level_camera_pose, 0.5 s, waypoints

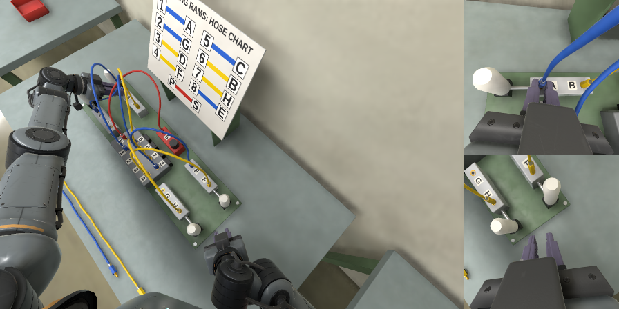R -27 631 -6, -13 91 40, 95 0 31, 20. L -458 678 543, 59 70 39, 55 1 -84, 14. Base. Camera 754, 0 93 36, 100 0 0
R493658248487591540595500531020 L386669386559570539555501416014 B500500500

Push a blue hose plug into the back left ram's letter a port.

L385673385559571539555501416000
